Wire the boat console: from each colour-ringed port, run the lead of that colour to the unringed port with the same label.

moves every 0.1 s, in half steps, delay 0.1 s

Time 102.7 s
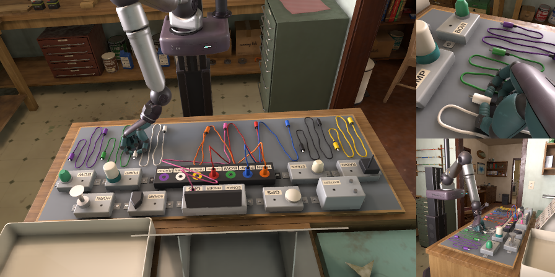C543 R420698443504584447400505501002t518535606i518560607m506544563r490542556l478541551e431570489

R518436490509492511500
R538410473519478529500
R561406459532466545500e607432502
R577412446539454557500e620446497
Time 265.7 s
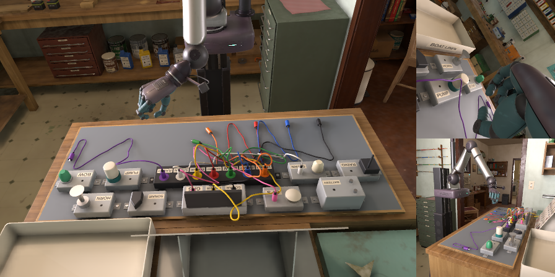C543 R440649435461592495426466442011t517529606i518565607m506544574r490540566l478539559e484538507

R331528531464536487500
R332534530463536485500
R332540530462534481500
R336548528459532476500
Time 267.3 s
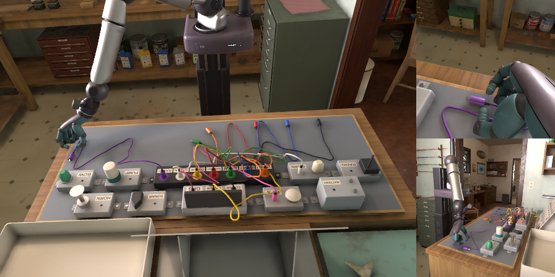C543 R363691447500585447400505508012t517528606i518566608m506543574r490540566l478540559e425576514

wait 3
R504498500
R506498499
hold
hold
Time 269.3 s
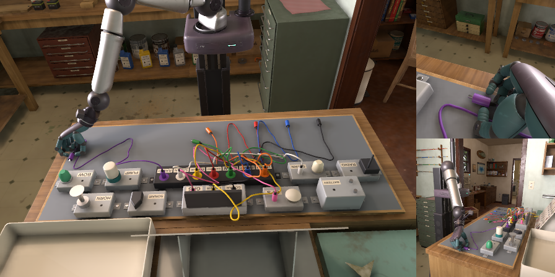C543 R360698444498585447400498501012t517528606i518566608m506543574r490540566l478540559e419586518

Ri500495500
Ri500495500
Rt500502500i500495500
Rt500502500i500495500
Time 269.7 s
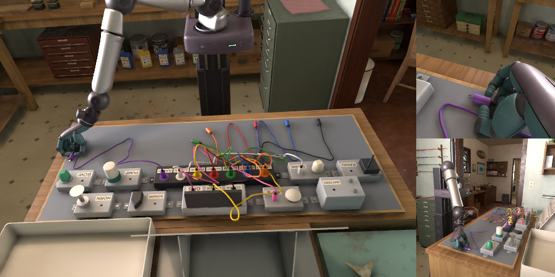C543 R361698444498585447400498501006t517532606i518561608m506543574r490540566l478540559e419586518

Rt500499499i500499499
Rt501505497i501494497m500500498r500500498l501500499
Rt501511495i502490494m500500497r500500497l500500497
Rt501514494i502487493m500500497l501500497
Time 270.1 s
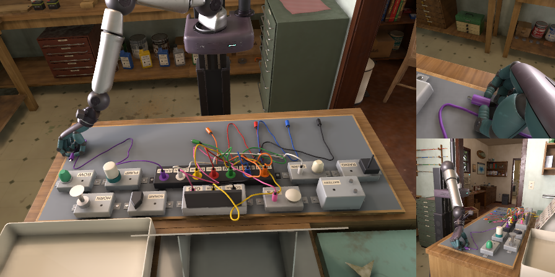C543 R360698444498585447400498501004t518532606i518558608m506543574r490540566l479540559e419586518

Rm500500497r500500497
Rt501513493m500500497r500500497l501501498
Rt503514492i494489493m500500497l500500498
Ri493490494m500500497r500500497l500500498
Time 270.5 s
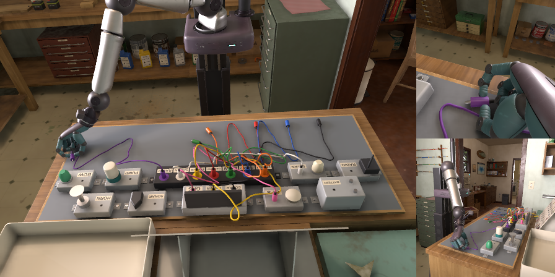C543 R360698444498585447400498501002t516533607i528556608m507544570r490540562l479540556e419586517

Ri493489494m500500497l500500498
Rt503514492i495487492m500500497r500501497l500501498
hold
Ri502485491m500500497r500501498l500501498
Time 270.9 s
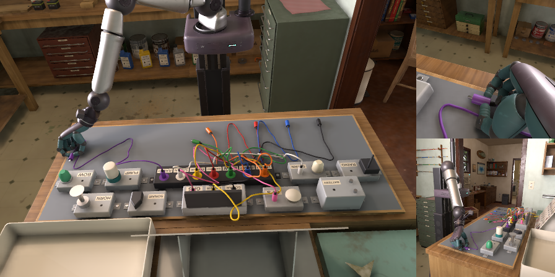C543 R360698444498585447400498501002t517534606i519558609m507544566r490540559l479540553e419586518

hold
hold
Rm500501499r499501499
hold
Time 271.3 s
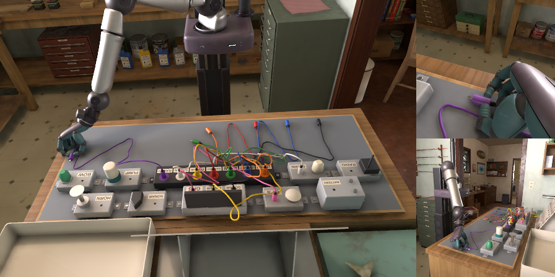C543 R360698444498585447400498501002t517534606i518558609m507544563r490541557l478541551e419586518

hold
Rm500501500r500502499
hold
R503498501
R506478504
R515450509499498503500
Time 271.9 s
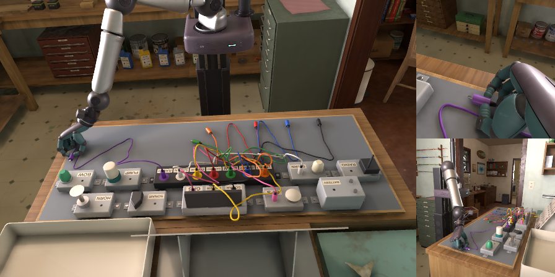C543 R360698444498585447400498501003t517534606i518558609m507545563r490543556l478541551e419586518

R543422508495488515500t502511495i503488493
R576404505492476532500t502507497i502491495l500501499
R611406496487462547500t501506497i500492496
R637414485483452557500t502508496i498491495
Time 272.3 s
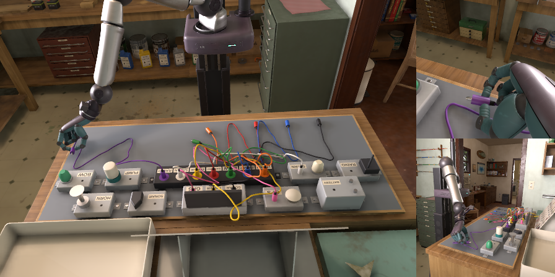C543 R365689445495584446400492496003t517534607i522558609m506545563r490543556l478542551e419578522

R654426478482446560500t502510495i501490494
R663436474481444562500t502511494i502489493
R666444475482444560500t502513493i502487492
R668452476484442559500t502514493i502486492
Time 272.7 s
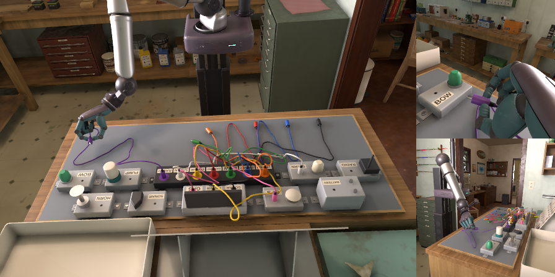C543 R387677442485576437412461473003t517534607i520558609m506545563r490543556l478542550e419573527

R667458479485444556500t502515492i502486491
R667464479486444554500e521512452
R668466476487444551500i503486491e526512448
R666470477489444550500
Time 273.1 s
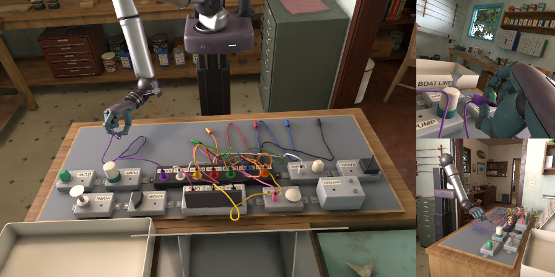C543 R413669438483566427441434454003t517534607i521558609m507545563r490543556l478542550e422573521

R666472477488446549500
R666474477490446548500
R664476478489448546500
R664476476489446546500
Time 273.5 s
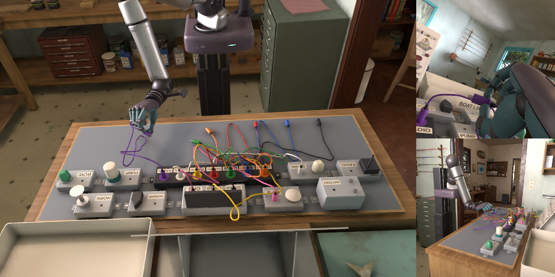C543 R439664433490558419476420445003t517534607i518557609m507545563r490543556l478542550e428574511

R662478477488448544500e561492444
R664480476489446541500e564488447
R664482478489448541500e569486449
R664484478491448541500e577482450
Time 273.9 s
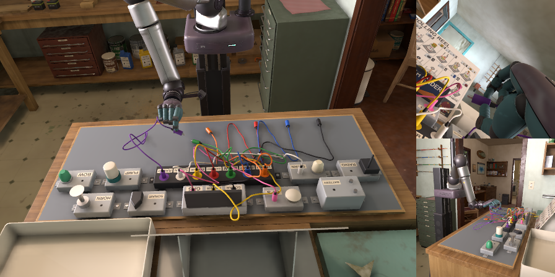C543 R465660429500552415513415448003t517534607i518557609m507545563r490543556l478542550e438573502

R664486476489448540500
R664486476489448540500
R664488476489446540500
R664490478490446539500
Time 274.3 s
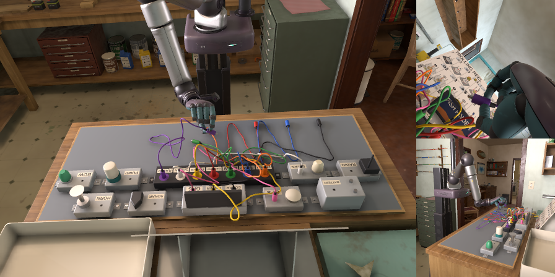C543 R492658424513549414545419461003t517534607i518557609m507545563r490543556l478542550e450570494

R664490476488446538500
R662492477488446538500
R662496477488446538500
R662498477488446538500
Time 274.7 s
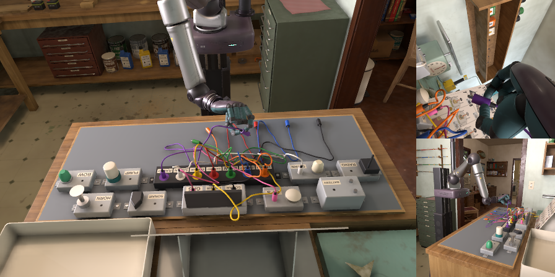C543 R519657420528548417569430483003t517534607i518557609m507545563r490543556l478542550e465567489

R664500476485446537500
R664502476485446537500
R662506477483446536500
R662510477483444538500
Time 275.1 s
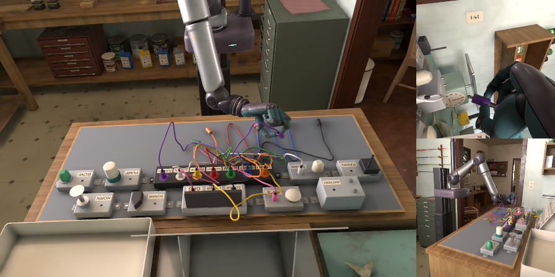C543 R545657416542550424583446511003t517534607i518557609m507545563r490543556l478542550e481566485

R660518478481444538500
R659524476480442539500
R657534477477442538500
R653546476475440539500
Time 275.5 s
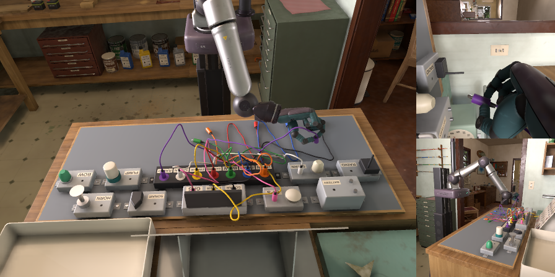C543 R572660412554553434584466542003t517534607i518557609m507545563r490543556l478542550e499570482

R636566477476444536500
R615586479477450532500
R581592487483464522500
R547584493
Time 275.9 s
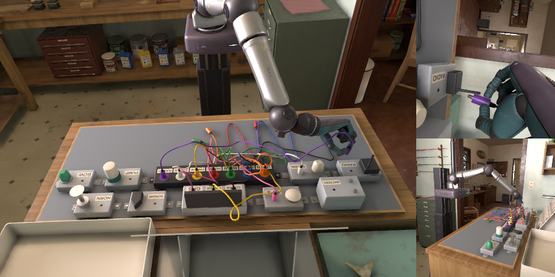C543 R595670408562557446571489569003t517534607i518557609m507545563r490543556l478542550e518588481

R521556498
R504528500496498502500
hold
R499500503
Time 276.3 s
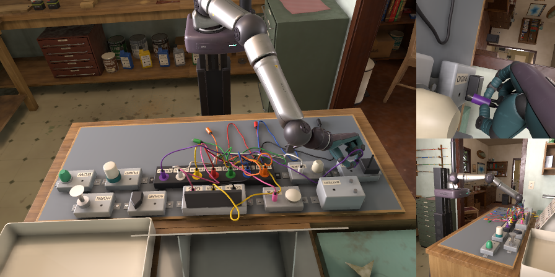C543 R602682407563558449565496576003t517534607i518557609m507545563r490543556l478542550e524604480

hold
hold
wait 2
R494496502
R492496501
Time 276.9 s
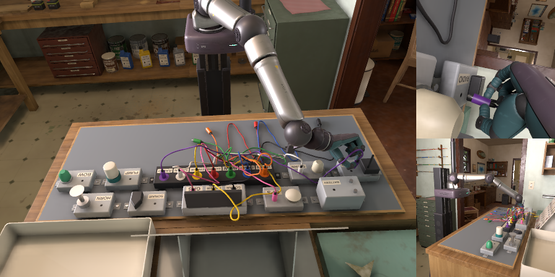C543 R602682407563558449565497576003t517534607i518557609m507545563r490543556l478542550e524604481

hold
hold
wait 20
R502502504498500501500
R503506503495500504500
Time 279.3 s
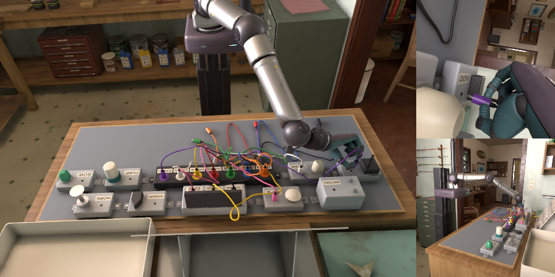C543 R601682407563558449565497576003t517534607i518557609m507545563r490543556l478542550e524603480

R504508505
R502508504
R499508503
R497508503
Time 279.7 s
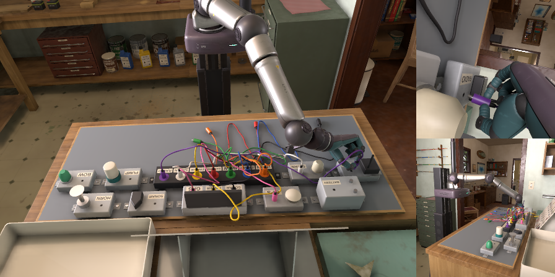C543 R602683407562558447565499576003t517534607i518557609m507545563r490543556l478542550e525604481

R497508503
R497508503
R495506504
R493504505
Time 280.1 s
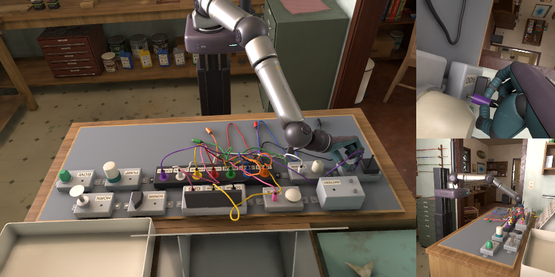C543 R602685407562558447565500576003t517534607i518557609m507545563r490543556l478542550e525605481

R492504506
R491504508
R491504508
R491504508
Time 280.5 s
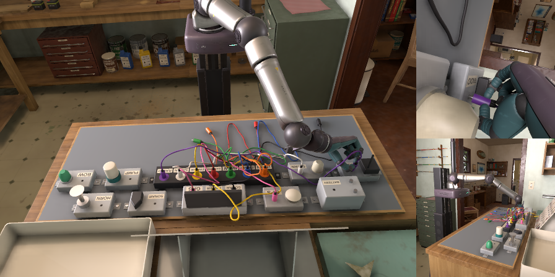C543 R601685407562558447565500576003t517534606i518558609m507545563r490543556l478542550e525605481

hold
hold
hold
hold
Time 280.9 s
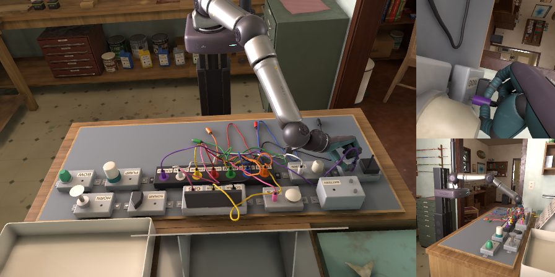C543 R601685408562558447565500576003t516534606i518558609m507545563r490543556l478542550e524604481

hold
hold
hold
hold
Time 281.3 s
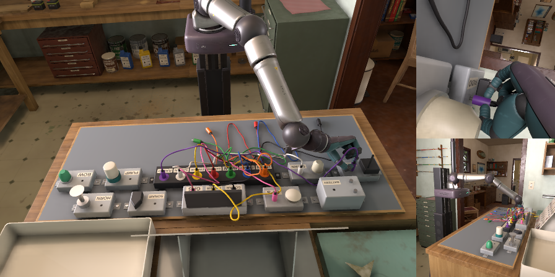C543 R601686408562558447565500576003t516534606i518558609m507545563r490543556l478542550e524604481

hold
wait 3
Rt503520488i504480486l500499501
R496504502t504524484i505477482
R496506500
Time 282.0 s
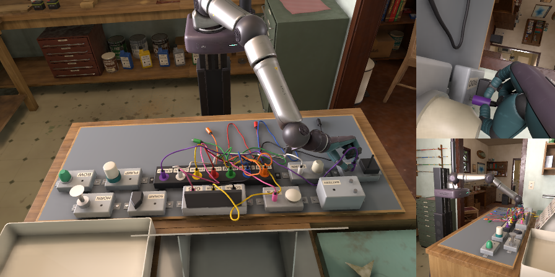C543 R601686408562558447565500576003t516534607i519558609m507545563r490543556l478542551e524604481

R496510500i505476482
R494514501
R494516501
R494518501
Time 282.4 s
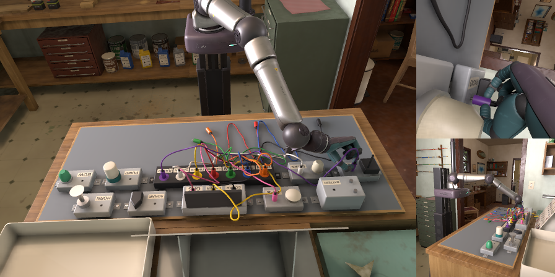C543 R601686408562558447565499576002t516534606i518558609m507545563r490543556l478541551e524605481

R492522501
R492524501
R490526502
R490522502
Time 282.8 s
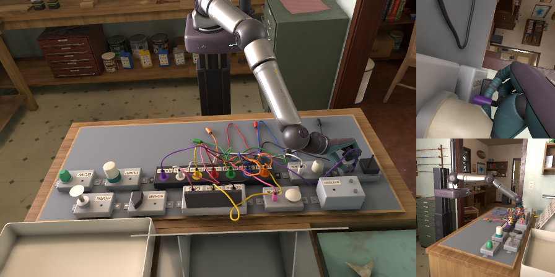C543 R601688408563558447565499576002t515535606i518558610m507545563r490543556l478541551e524607481

R490524502
R490526502
R498498501500500500500
R496498502
